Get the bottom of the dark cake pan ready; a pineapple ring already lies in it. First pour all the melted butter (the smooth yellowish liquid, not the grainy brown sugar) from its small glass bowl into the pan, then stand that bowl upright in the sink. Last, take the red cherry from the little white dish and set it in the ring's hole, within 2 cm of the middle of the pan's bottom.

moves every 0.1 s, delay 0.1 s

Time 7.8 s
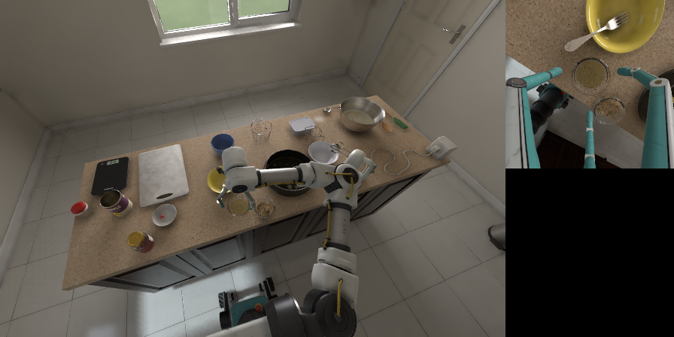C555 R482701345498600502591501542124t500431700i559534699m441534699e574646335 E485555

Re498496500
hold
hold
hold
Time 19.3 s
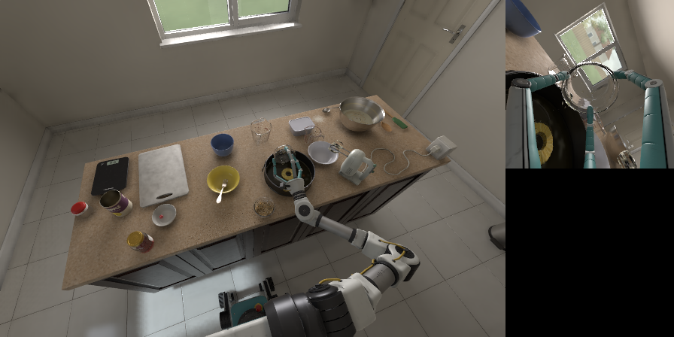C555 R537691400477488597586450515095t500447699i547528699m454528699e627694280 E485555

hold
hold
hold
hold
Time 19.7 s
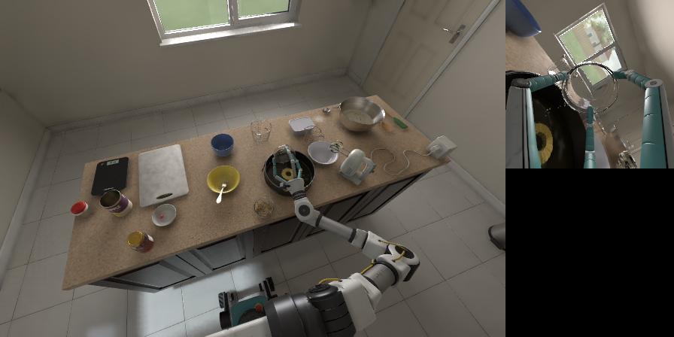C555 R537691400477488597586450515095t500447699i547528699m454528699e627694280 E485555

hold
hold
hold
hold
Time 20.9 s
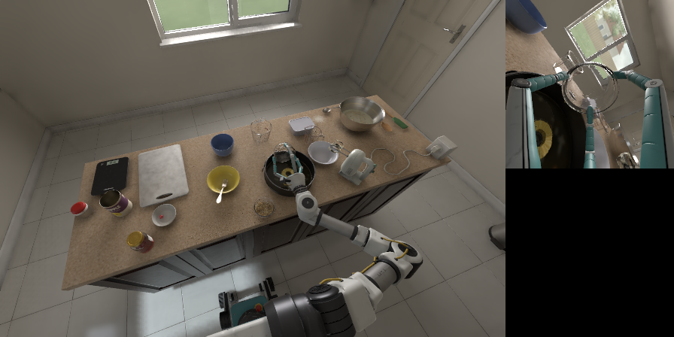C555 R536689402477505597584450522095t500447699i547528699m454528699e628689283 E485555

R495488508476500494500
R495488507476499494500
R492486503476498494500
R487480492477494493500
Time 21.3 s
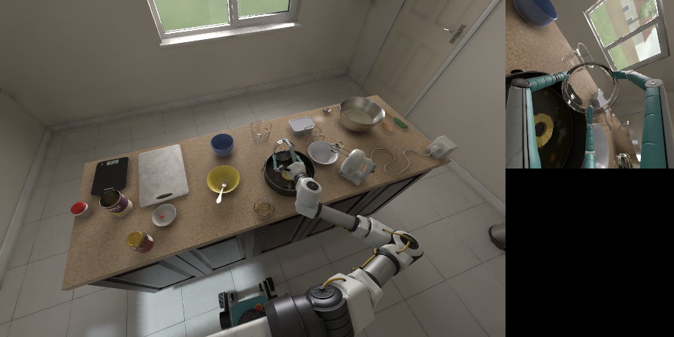C555 R536687406478530593581452534095t500447699i547528699m454528699e626683290 E485555

R481473478480489493500
R477467464484484494500
R475463454488481495500t501519499i473484495
R473462449491480496500e506470498
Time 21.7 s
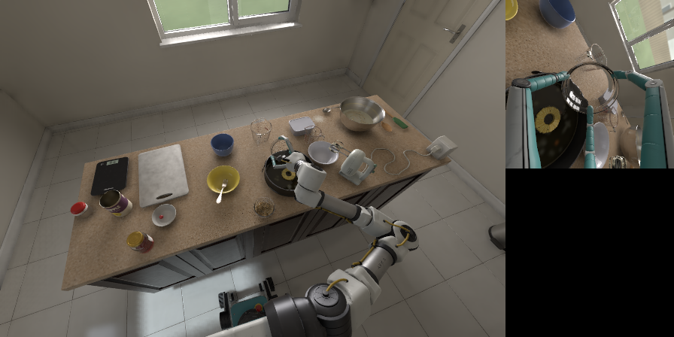C555 R531682401473551582574456551095t500447699i547528699m454528699e623677297 E485555

R472461448492480496500
R472463449493480496500
R475465453493481497500
R479471460494484497500
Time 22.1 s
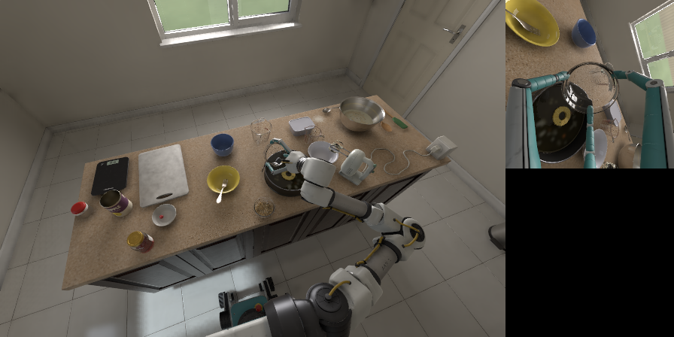C555 R522672385460559570559459569095t500447699i547528699m454528699e624670298 E485555

R483477469495488498500
R489485480497492499500
hold
hold
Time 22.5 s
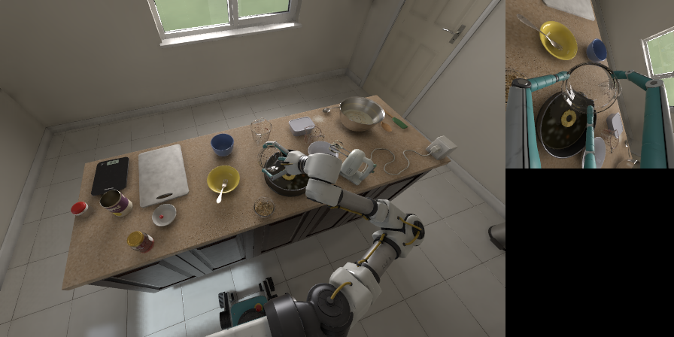C555 R516664374452564560547461579095t500447699i547528699m454528699e623666301 E485555

hold
hold
hold
B500497499
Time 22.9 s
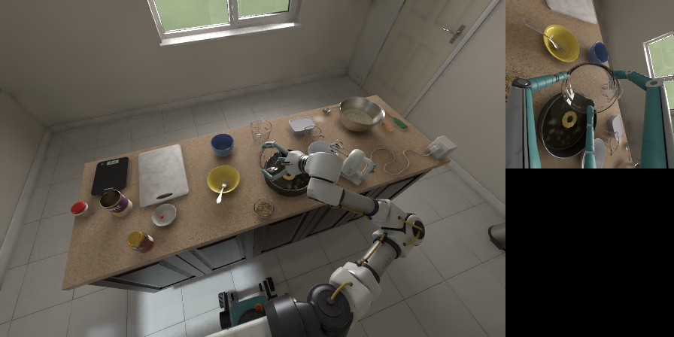C555 R516664373451564558546462580095t500447699i547528699m454528699e623666301 E485555

B499493496
B499487493
B499481490
B498475487
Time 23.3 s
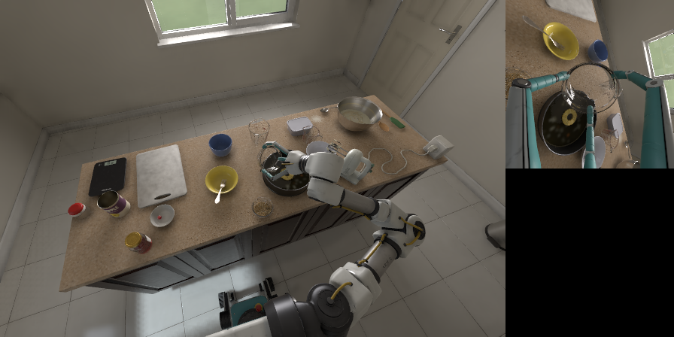C555 R517664373451564559546462580095t500447699i547528699m454528699e625666301 E485555

B497471484
B497466481
B497462478
R498499498 B496457476
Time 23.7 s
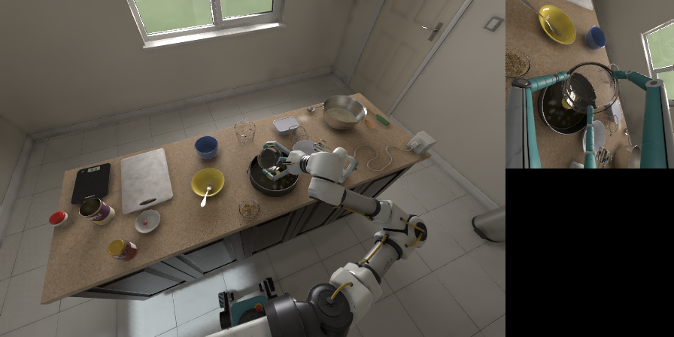C555 R518664374451564559546462580095t500447699i547528699m454528699e625666300 E485555

B495453474
B495449472
B495445469
B494441467
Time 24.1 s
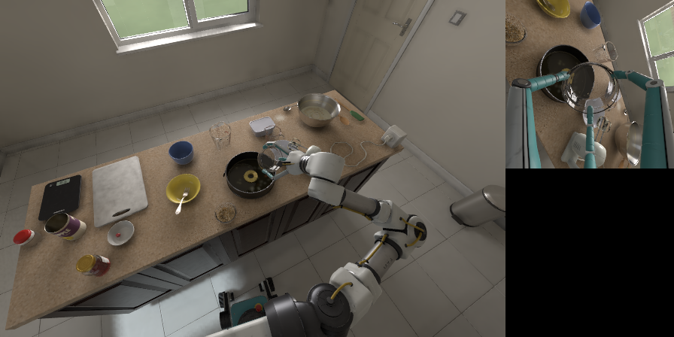C555 R517664373451564559546462580095t500447699i547528699m454528699e625666301 E485555

B494438466
B493436465
B493434463
B493432462
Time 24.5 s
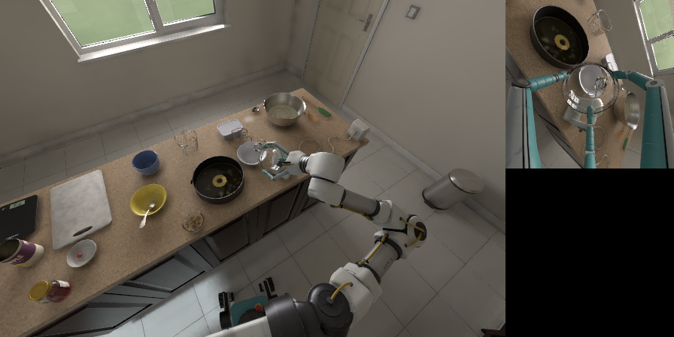C555 R517664373451564559546462580095t500447699i547528699m454528699e629666300 E485555

B493431461
B492430461
B492429461
B492429461
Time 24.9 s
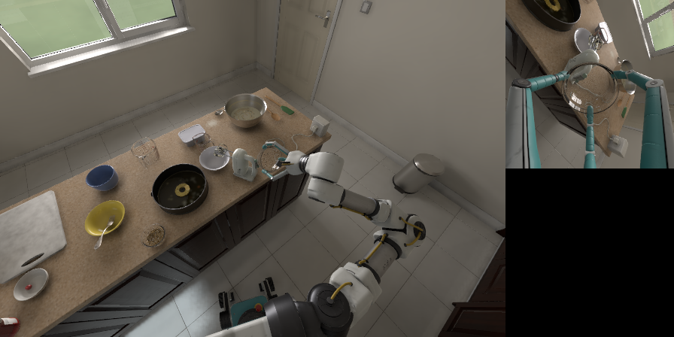C555 R517664373451564558546462580095t500447699i547528699m454528699e629666299 E485555

B493429461
B493430461
B493431461
B492433462
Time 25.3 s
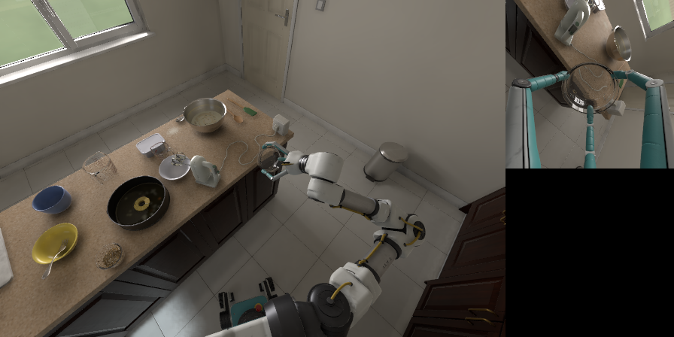C555 R516664373450564558546462580095t500447699i547528699m454528699e623666301 E485555

B493435464
B493438465
B494440467
B494443468
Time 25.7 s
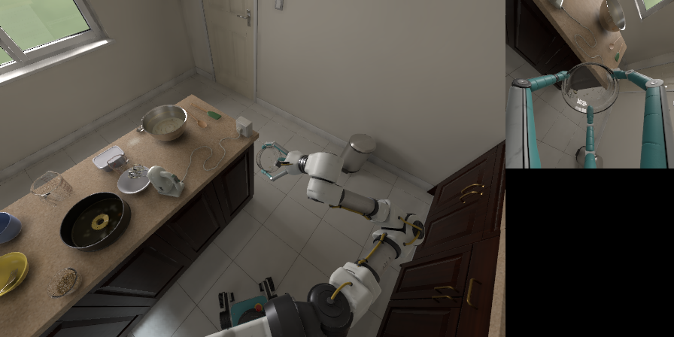C555 R515664373450564558546462580095t500447699i547528699m454528699e622666301 E485555

B495446470
B495450472
B496454475
B496459477
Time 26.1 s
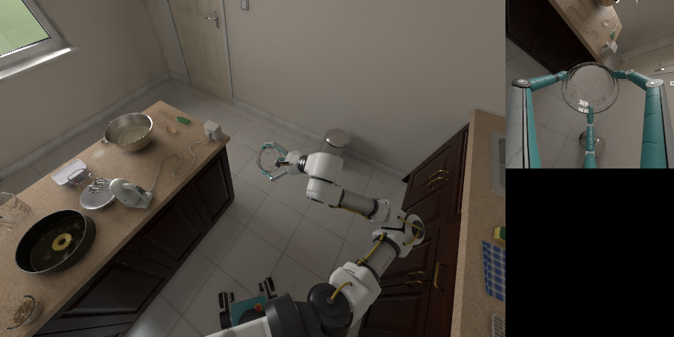C555 R515664373450564558546462580095t500447699i547528699m454528699e622666301 E485555

B497464480
B497469482
B498473485
B498478488
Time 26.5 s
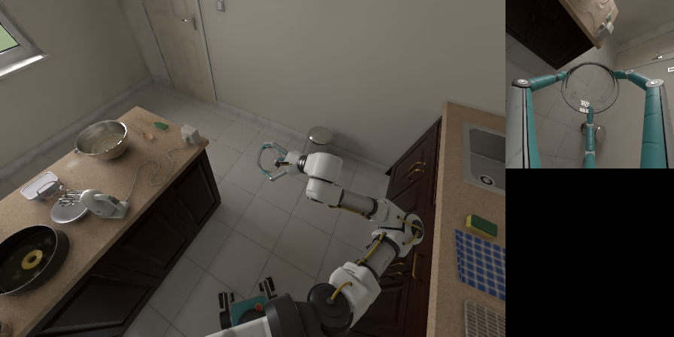C555 R515664373450564558546462580095t500447699i547528699m454528699e621666302 E485555

B499484491
B499490494
B500495497
B501498499
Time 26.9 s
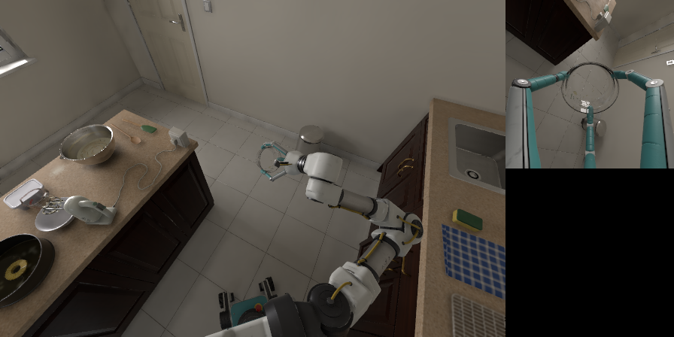C555 R514664373450564558546462580095t500447699i547528699m454528699e620666302 E485555

B504499498
B509499495
B513498492
B518496489
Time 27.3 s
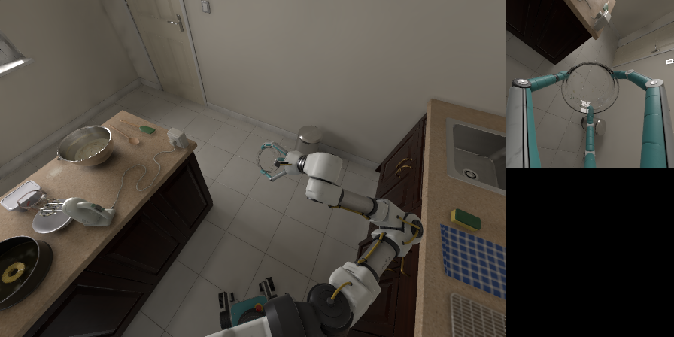C555 R515664373451564559546462580095t500447699i547528699m454528699e622666303 E485555

B522495486
B526495484
B529495482
B533494479
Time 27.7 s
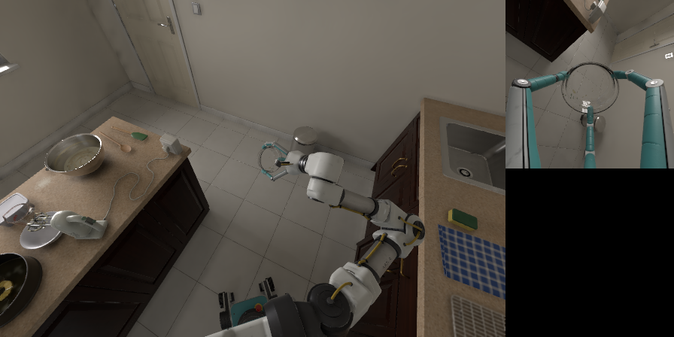C555 R516664373451564559546462580095t500447699i547528699m454528699e623666302 E485555

B537493476
B541491474
B545490472
B548490470
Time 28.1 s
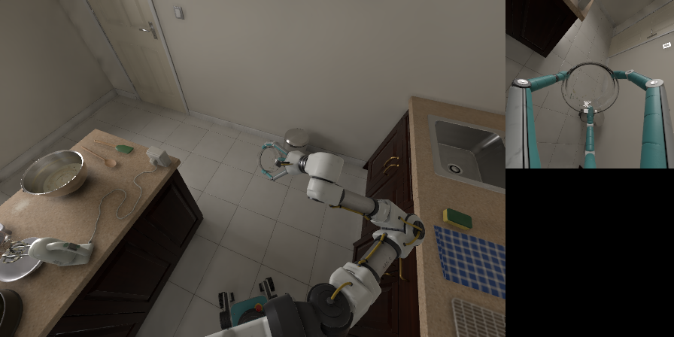C555 R516664373451564559546462580095t500447699i547528699m454528699e623666302 E485555

B551490468
B554489466
B557488464
B560487462
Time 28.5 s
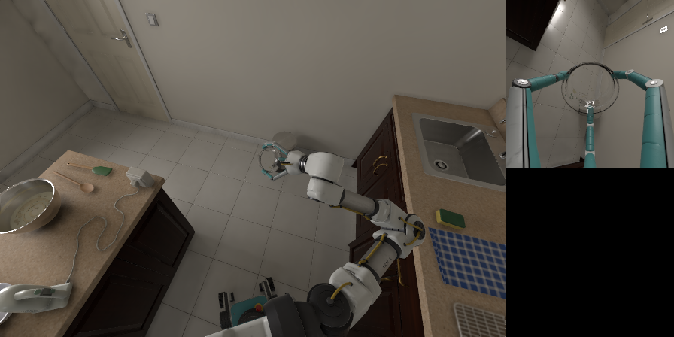C555 R516664373451564559546462580095t500447699i547528699m454528699e623666301 E485555

B563486461
B565485459
B567485458
B569485456
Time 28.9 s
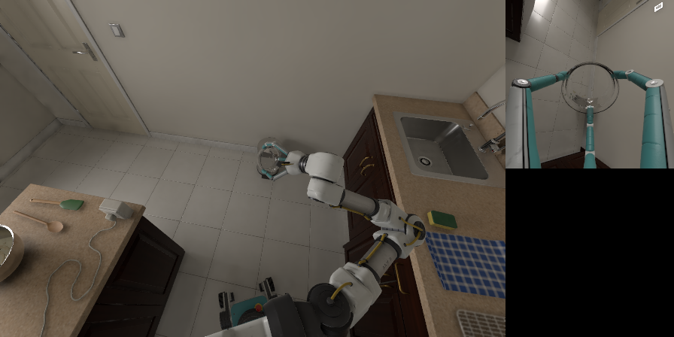C555 R516664373451564559546462580095t500447699i547528699m454528699e624666301 E485555

B571484455
B572484455
B573484454
B574483453
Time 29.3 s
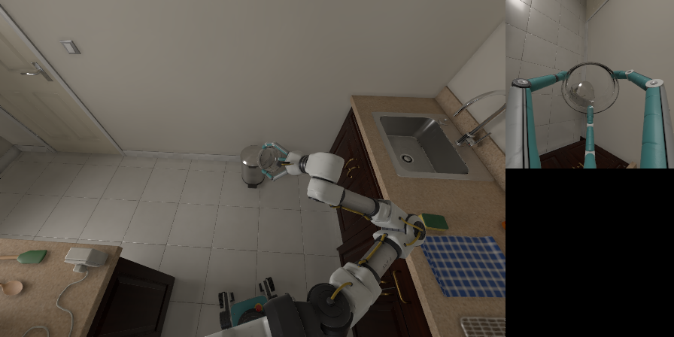C555 R516664373451564558546462580095t500447699i547528699m454528699e624666301 E485555

B576483452
B576483452
B576483452
B576482452
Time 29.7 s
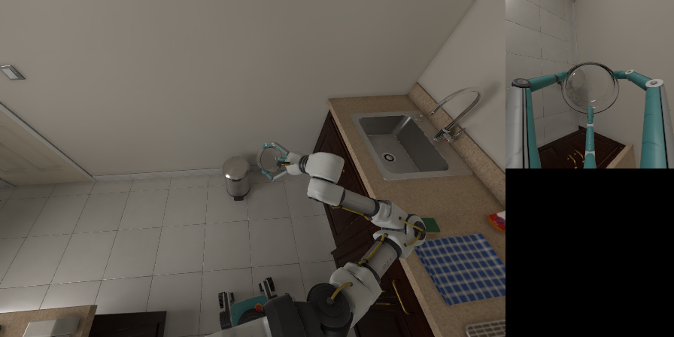C555 R516664373451564558546462580095t500447699i547528699m454528699e624666301 E485555

B576482452
B576483452
B576483453
B575483453
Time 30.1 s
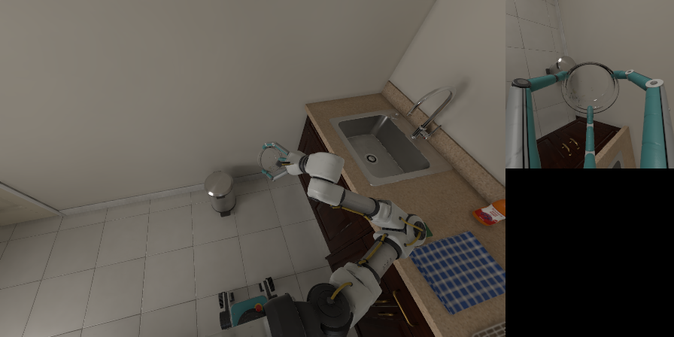C555 R516664373450564558546462580095t500447699i547528699m454528699e624666301 E485555

B573483454
B572484454
B570484455
B569485457
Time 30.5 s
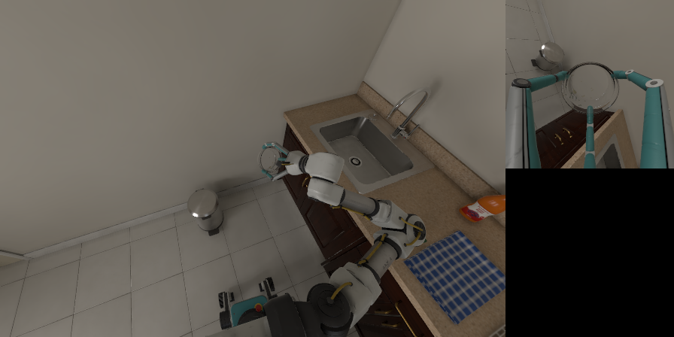C555 R516664373451564558546462580095t500447699i547528699m454528699e624666301 E485555

B567485458
B565486459
B562486461
B560487462
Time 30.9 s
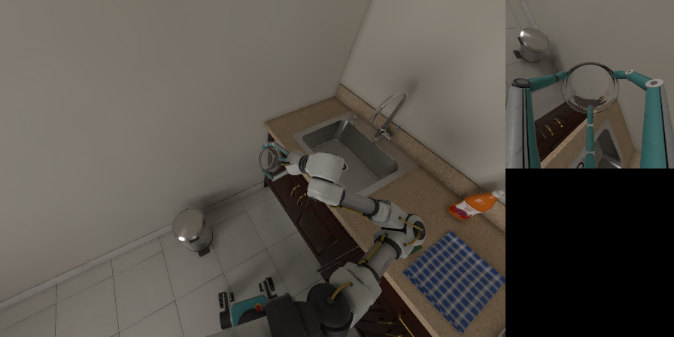C555 R516664373451564558546462580095t500447699i547528699m454528699e624666301 E485555

B557488464
B554489466
B551489468
B548490470
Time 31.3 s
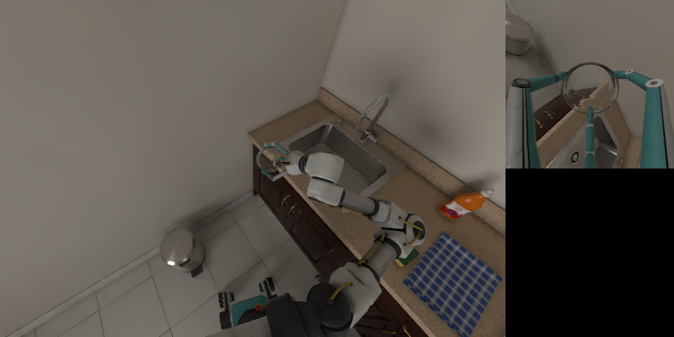C555 R516664373450564558546462580095t500447699i547528699m454528699e623666301 E485555

B544491472
B540491474
B537492477
B534493479
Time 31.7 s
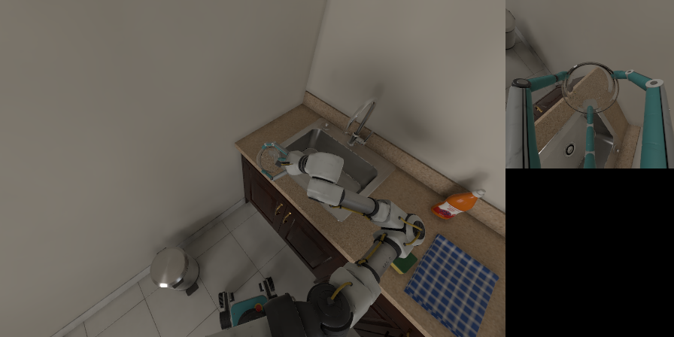C555 R516664373451564558546462580095t500447699i547528699m454528699e623666301 E485555

B530495481
B525495484
B521496487
B517497489
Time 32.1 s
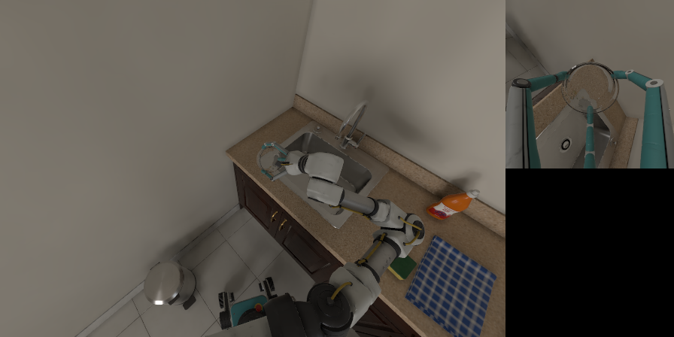C555 R515664373450564558546462580095t500447699i547528699m454528699e622666301 E485555

B513498492
B509498495
Rt501519499m526486496 B505499497
hold
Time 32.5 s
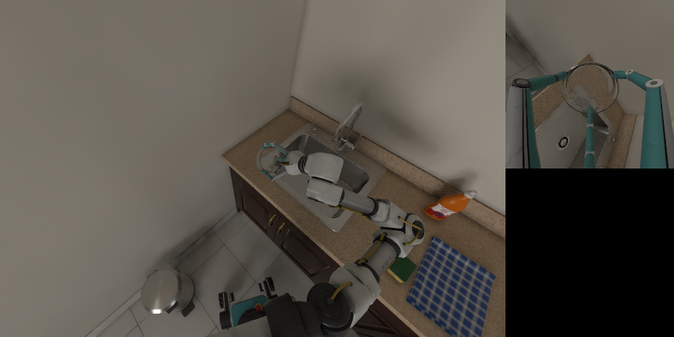C555 R515664373451564558546462580095t500447699i547528699m454528699e622666301 E485555

hold
hold
hold
hold
